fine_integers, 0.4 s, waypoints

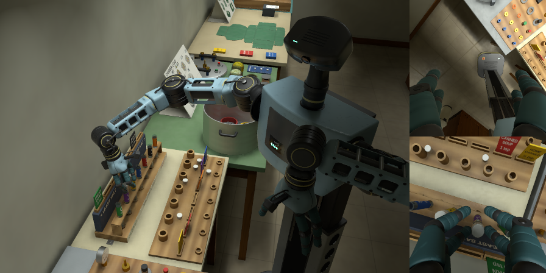R 436 -453 193, -25 16 -96, 51 86 0, 19, tips 19 -18 131, 19 18 131, -19 18 132, -19 -18 131. L 350 216 526, 0 0 -100, 0 -100 0, 112, tips 19 66 131, 19 -66 131, -19 -66 131, -19 66 131. Base. Camera 853 563 1189, -49 -64 -59, -81 59 2
43640,-45257,19265,-7591,-27474,-1203,1932,1873,-1783,13133,1857,1769,13113,-1857,1805,13172,-1857,-1803,13119,35017,21615,52577,-31412,-26,32,11170,1857,6611,13104,1857,-6607,13105,-1857,-6607,13105,-1857,6615,13101,0,0,0

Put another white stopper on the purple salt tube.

43666,-45287,18325,-7593,-27474,-1202,1944,1872,-1802,13138,1857,1803,13123,-1857,1399,12976,-1857,-1579,13056,34985,21608,52587,-31418,-24,15,11170,1857,6611,13104,1857,-6607,13105,-1857,-6607,13105,-1857,6615,13101,-10,-6,-2
